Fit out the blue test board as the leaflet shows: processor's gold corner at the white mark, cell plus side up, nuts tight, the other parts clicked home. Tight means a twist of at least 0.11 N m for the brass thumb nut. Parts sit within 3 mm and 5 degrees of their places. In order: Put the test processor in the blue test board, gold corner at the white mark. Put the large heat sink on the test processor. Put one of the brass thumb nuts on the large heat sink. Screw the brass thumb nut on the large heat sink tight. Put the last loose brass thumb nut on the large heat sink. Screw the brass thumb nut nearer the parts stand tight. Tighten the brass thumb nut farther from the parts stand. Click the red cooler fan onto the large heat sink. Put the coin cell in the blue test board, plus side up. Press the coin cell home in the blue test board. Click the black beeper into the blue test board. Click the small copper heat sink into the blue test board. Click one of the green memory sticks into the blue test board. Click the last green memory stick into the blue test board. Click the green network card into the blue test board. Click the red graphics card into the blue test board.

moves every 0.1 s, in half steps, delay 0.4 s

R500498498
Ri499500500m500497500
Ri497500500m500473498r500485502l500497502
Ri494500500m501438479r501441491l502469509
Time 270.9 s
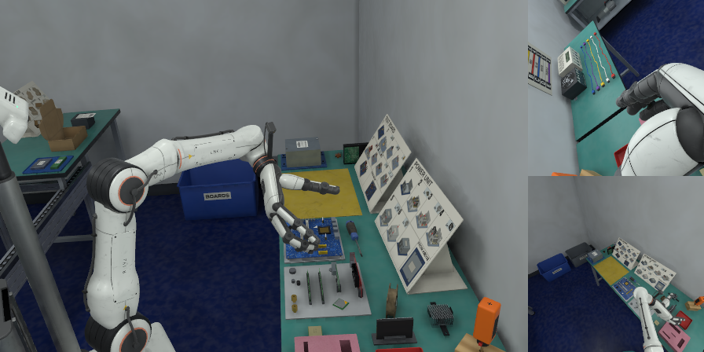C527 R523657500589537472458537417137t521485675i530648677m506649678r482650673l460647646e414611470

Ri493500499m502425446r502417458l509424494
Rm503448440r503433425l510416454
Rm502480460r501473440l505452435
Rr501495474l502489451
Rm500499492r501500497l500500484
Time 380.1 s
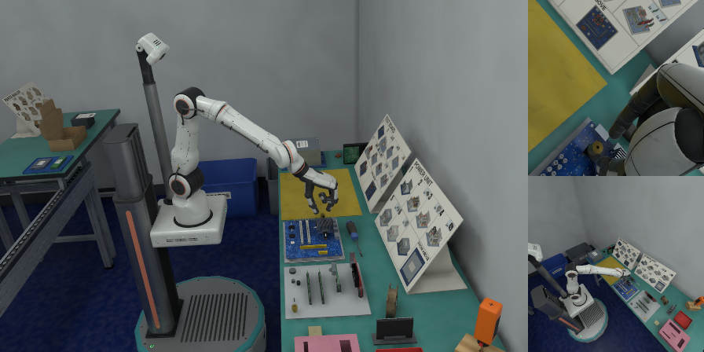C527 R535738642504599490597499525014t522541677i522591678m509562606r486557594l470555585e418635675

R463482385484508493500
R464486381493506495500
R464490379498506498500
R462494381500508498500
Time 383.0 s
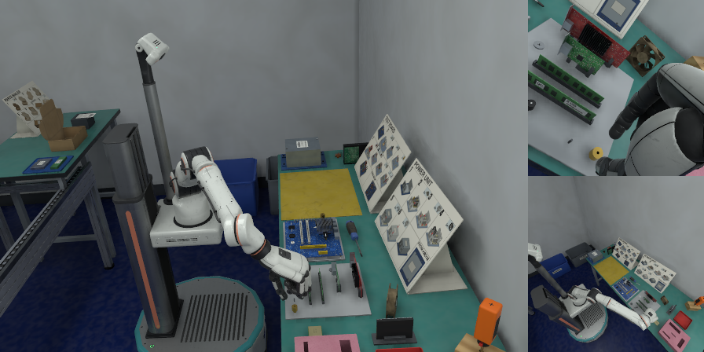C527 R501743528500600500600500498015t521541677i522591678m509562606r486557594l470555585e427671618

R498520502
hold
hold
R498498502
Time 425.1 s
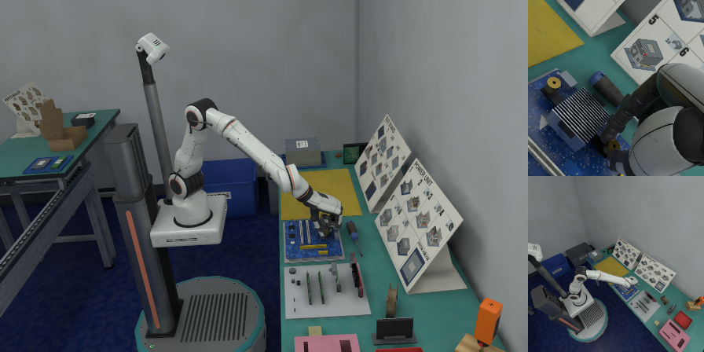C527 R535748616500600499597500526000t510553676i531579678m509564599r486559588l469558579e430642660

Rt506499500i498501500
Rt504496500i499504500
Rt502496499i499505499
Rt497497499i503503499
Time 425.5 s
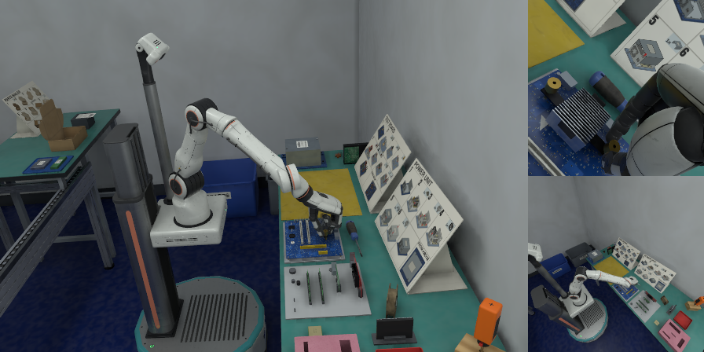C527 R535748616500600499596500526002t518549677i523582678m509564599r486559588l469558579e430642660

Rt490501500i509500500
Rt485505500i513496500
Rt487508500i512493500
Rt494508500i505493500
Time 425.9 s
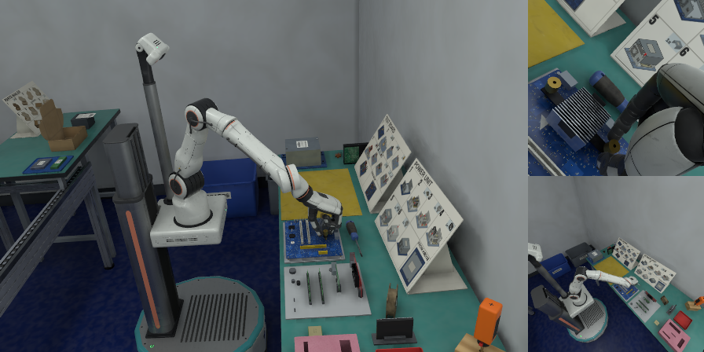C527 R535748616500600499597500526008t523546676i522586677m509564599r486559588l469558579e430642660

Rt503509500i499492499
Rt509511499i496490498
Rt510507500i496492498
Ri496494498
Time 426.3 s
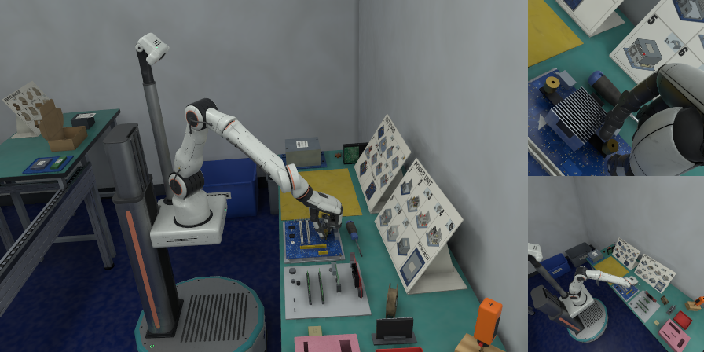C527 R535747615500600499597500526000t506551676i537580677m509564599r486559588l469558579e430642660

Rt510506499i496494497
Rt511506498i496494497
Rt512506498i495494497
Rt513506497i494494496
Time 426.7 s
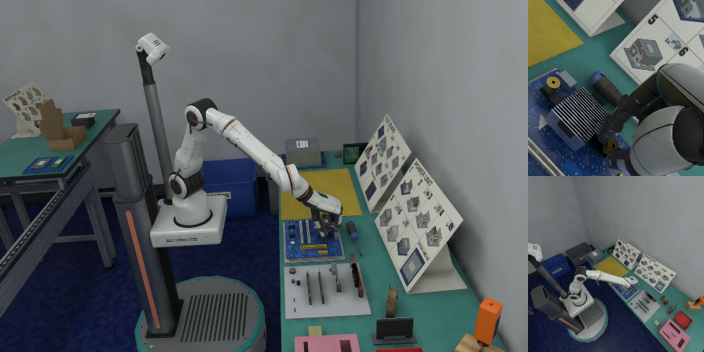C527 R535748616500600499597500526000t509555677i535577678m509564599r486559588l469558579e430642660

Rt514508497i495493496
Rt514509497i496491497
Rt512511497
Rt507500500i498501500
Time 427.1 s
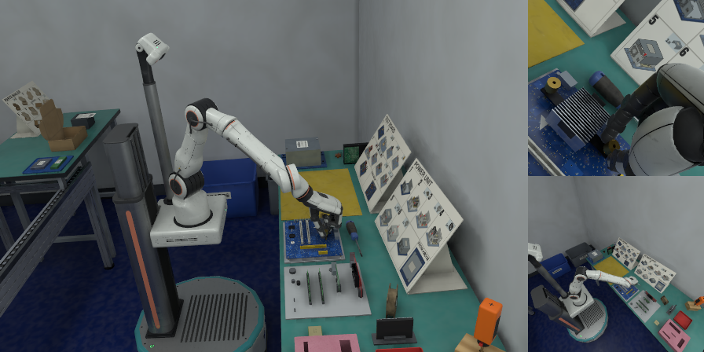C527 R535748616500600499597500526000t510553676i530580678m509564599r486559588l469558579e430642660

Rt504497500i499503500
Rt503495500i499505500
Rt499497500i500503500
Rt492499500i506501500
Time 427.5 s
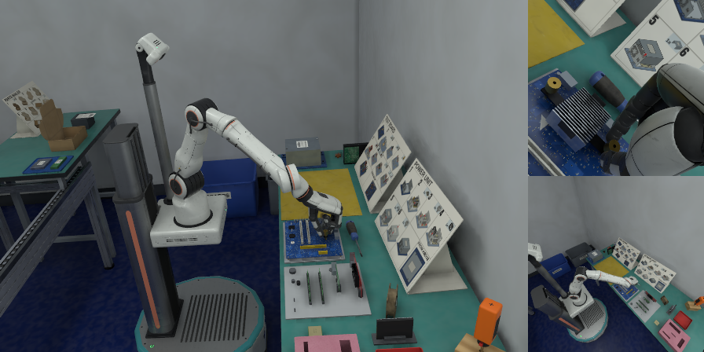C527 R535748616500600499596500526003t520549677i523583678m509564599r486559588l469558579e430642660

Rt486504500i512497500
Rt485507500i513494500
Rt491508499i508493499
Rt500509499i502492499
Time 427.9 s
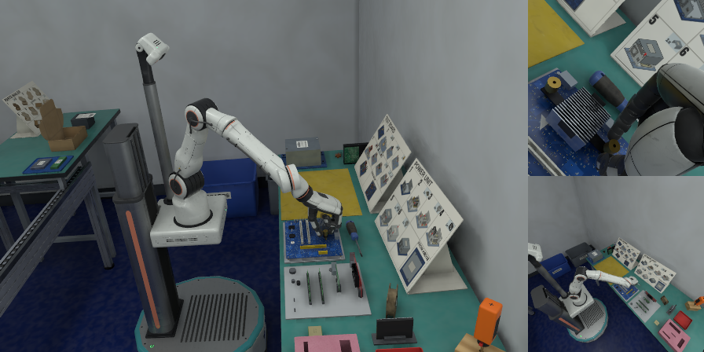C527 R535748616500600499597500526009t522545677i523587678m509564599r486559588l469558579e430642660

Rt507510499i497491498
Rt509510499i495490498
Rt510506500i496494498
Rt510505499i496494497
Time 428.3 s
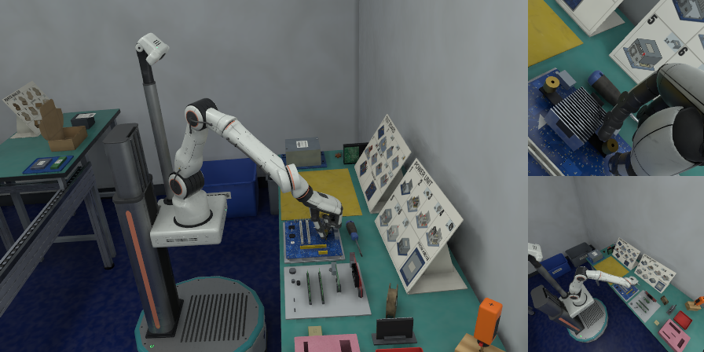C527 R535748615500600499597500526000t506553676i537579677m509564599r486559588l469558579e430642660

Rt511505499i496494497
Rt511506498i495494497
Rt513506498i495494497
Rt514507498i495493497
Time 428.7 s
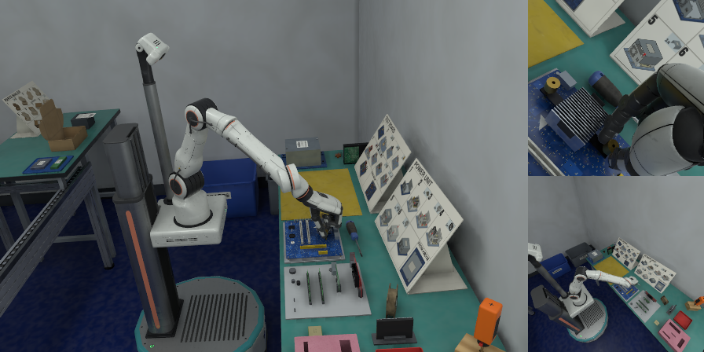C527 R535748616500600499597500526000t509556677i534577678m509564599r486559588l469558579e430642660

Rt514508497i495492496
Rt513510497i496491497
Rt511511497
Rt506499500i498502500
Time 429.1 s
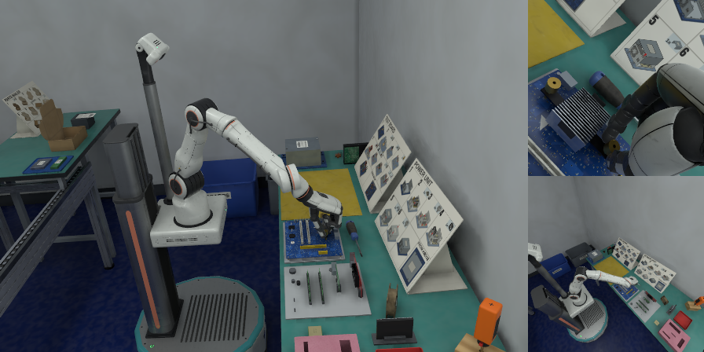C527 R535748616500600499596500526000t511552676i529580678m509564599r486559588l469558579e430642660

Rt504496500i499505500
Rt502496500
Rt495497500i504503500
Rt488501500i510499500
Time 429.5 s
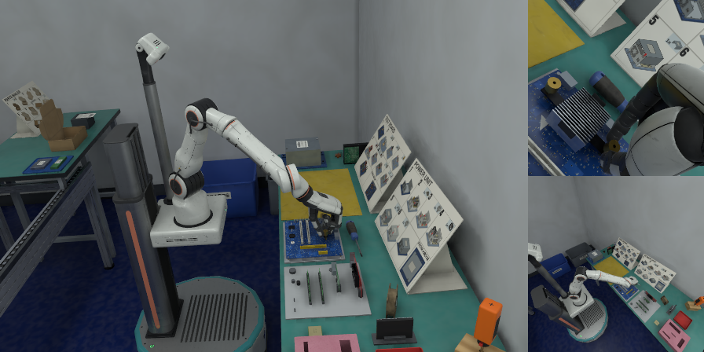C527 R535748616500600499596500526003t520549677i523582678m509564599r486559588l469558579e430642660

Rt485506500i514495500
Rt488508500i511493500
Rt496508499i504493499
Rt505510499i498492498
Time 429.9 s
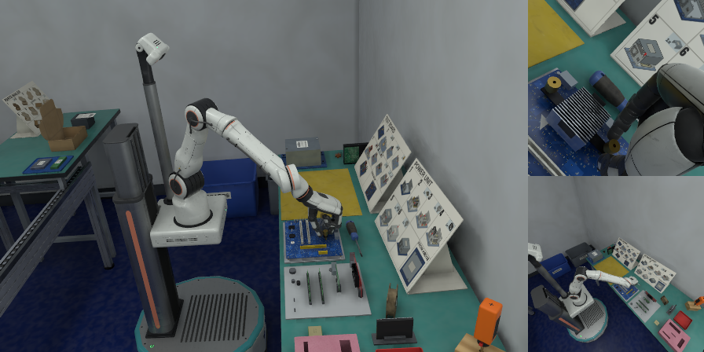C527 R535748616500600499597500526009t519545677i525587678m509564599r486559588l469558579e430642660

Rt509511498i495490497
R497500503t510506499i496493498
hold
Rt510505499i496494497
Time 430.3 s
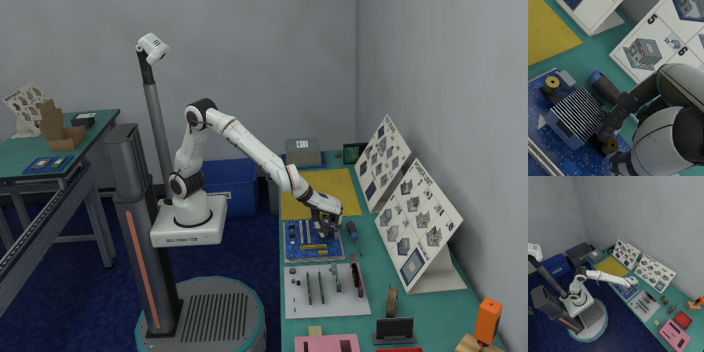C527 R535748615500600499597500526000t506554676i537578677m509564599r486559588l469558579e430642660

Rt511505499i495494497
Rt512506498i494494497
Rt514506498i495493497
Rt514508498i495492497
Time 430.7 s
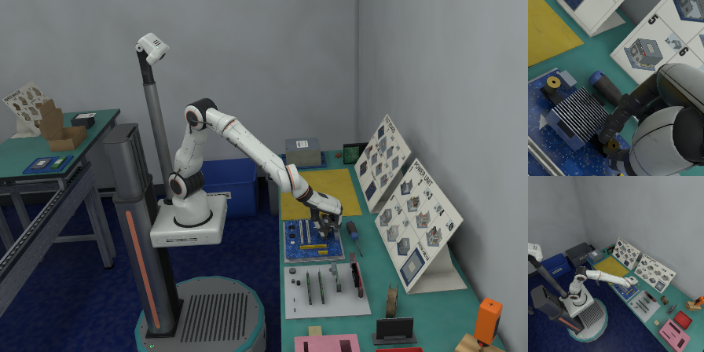C527 R535748616500600499597500526000t509556676i534577678m509564599r486559588l469558579e430642660

Rt514509497i496491497
hold
Rt507499500i498501500
Rt504497500i499504500
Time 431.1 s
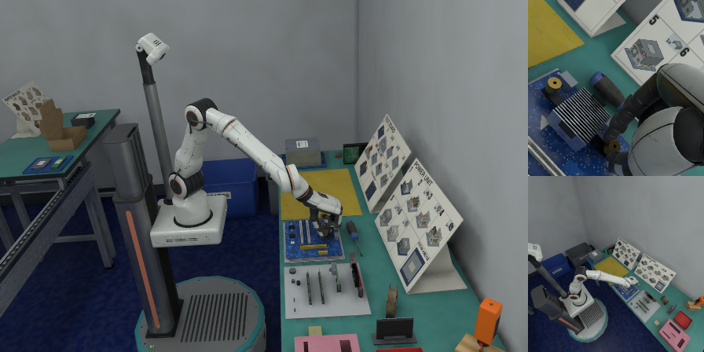C527 R535748616500600499596500526000t513551676i527581678m509564599r486559588l469558579e430642660

Rt503495500i499505500
Rt498497500i502503500
Rt491499500i508500500
Rt486504500i513496500
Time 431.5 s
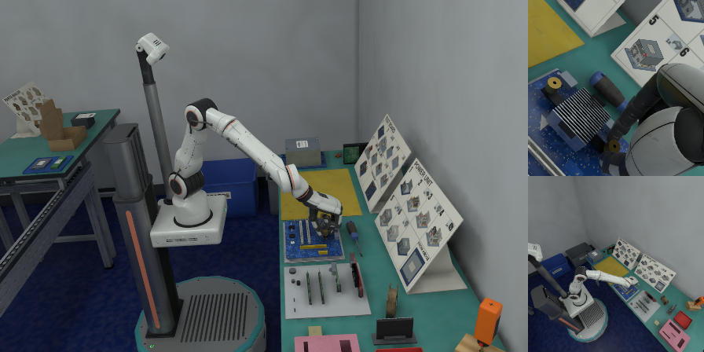C527 R535748616500600499596500526004t521549677i522583678m509564599r486559588l469558579e430642660

Rt486508500i513493500
Rt493508500i507493499
Rt501509499i500493498
Rt508510499i496491498
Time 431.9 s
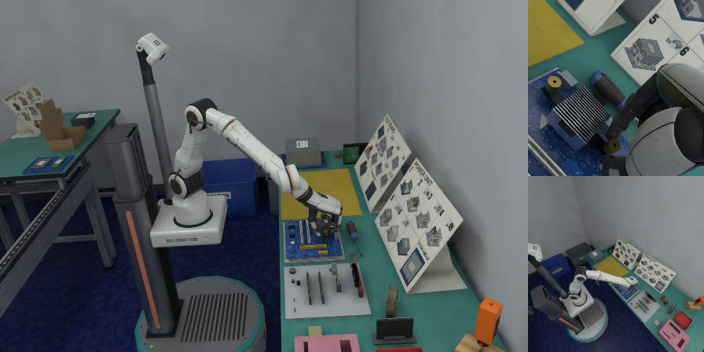C527 R535748616500600499597500526008t516545677i528586678m509564599r486559588l469558579e430642660

Rt509510498i495490497
Rt509505499i496493498
Rt510505499i496494497
Ri495494497
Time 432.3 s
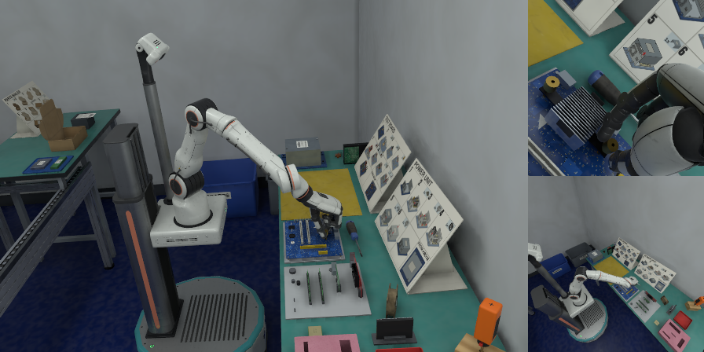C527 R535748615500600499597500526000t508556676i536577677m509564599r486559588l469558579e430642660

Rt512506498i495494497
Rt513506498i495494497
Rt514507498i495493497
Rt514508498i495492497
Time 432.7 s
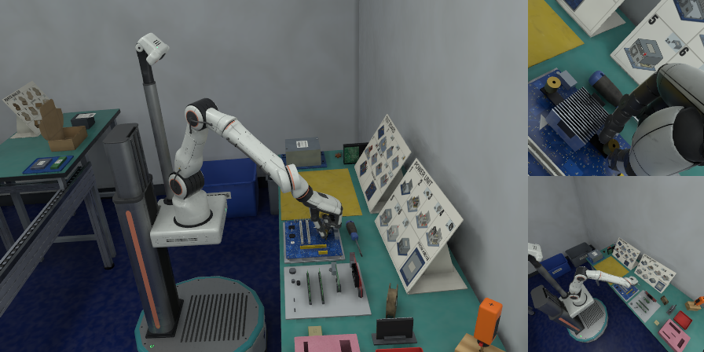C527 R535748616500600499597500526000t509555676i533577677m509564599r486559588l469558579e430642660

Rt513510497
Rt512511497
Rt507498500i499503500
Rt505495500i498505500
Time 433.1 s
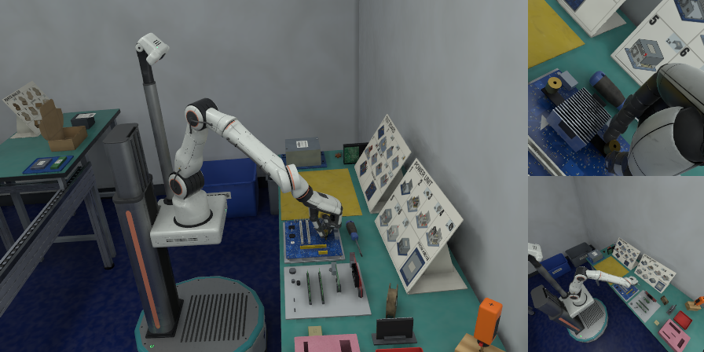C527 R535748616500600500596500526000t513551676i527581678m509564599r486559588l469558579e430642660

Rt502495500i500505500
Rt494498500i505502500
Rt488502500i511498500
Rt485507500i513494500
